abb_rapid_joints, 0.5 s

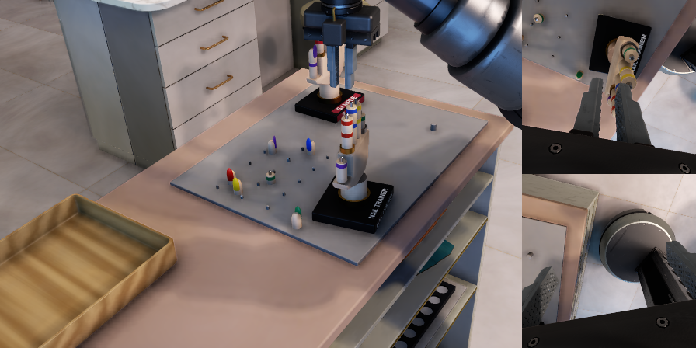R joints 132 34 -110 131 -70 29 -131, 398 -221 261, 0 0 -100, -68 -73 0, 110. L joints 139 40 -126 126 -68 28 -66, 423 293 258, 0 0 -100, -83 -56 0, 15. Torso joints 742. Camera -331 851 708, 74 -38 -56, -51 -86 -8
T_ROB_R: MoveAbsJ [132.2,34.2,-110.3,131.5,-70.3,28.7,-131.1], vmax, fine, tool0;
T_ROB_R: g_MoveTo 110.0;
T_ROB_L: MoveAbsJ [139.2,40.3,-125.9,126.3,-68.1,28.3,-66.2], vmax, fine, tool0;
T_ROB_L: g_MoveTo 14.7;
Set_torso [741.8];

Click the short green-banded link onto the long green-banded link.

T_ROB_R: MoveAbsJ [132.2,34.1,-110.3,131.3,-70.3,28.8,-131.2], vmax, fine, tool0;
T_ROB_L: MoveAbsJ [125.0,40.5,-130.2,105.9,-67.7,21.0,-85.7], vmax, fine, tool0;
T_ROB_L: g_MoveTo 17.7;
